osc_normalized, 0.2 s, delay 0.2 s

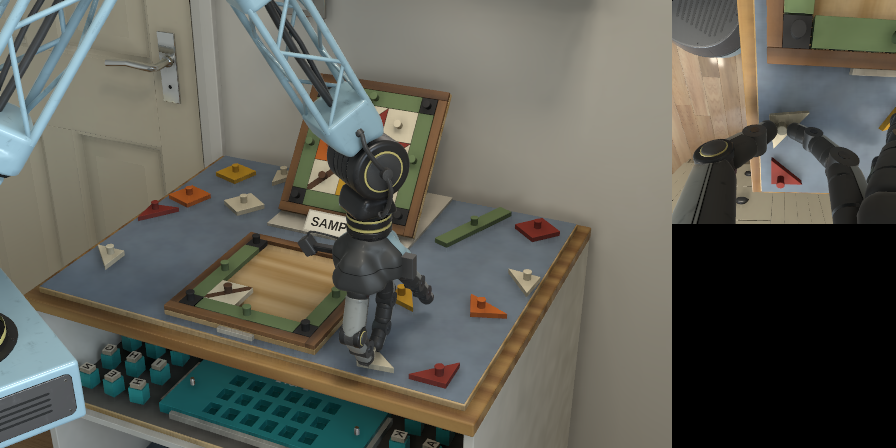R 581 -130 44, 1 0 -100, 88 48 1, 11, tips 0 -21 176, 30 124 157, 0 13 178, -30 124 158. Base. Camera -130 -1101 864, 49 73 -47, 82 -57 -2

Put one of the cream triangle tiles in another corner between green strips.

[-0.003, 0.012, 0.104, 0.001, -0.001, 0.028, 1.00, 0.000, 0.006, 0.001, 0.000, -0.028, 0.019, 0.000, -0.008, 0.002, 0.000, -0.027, 0.020, 0.000, 0.000, 0.000]
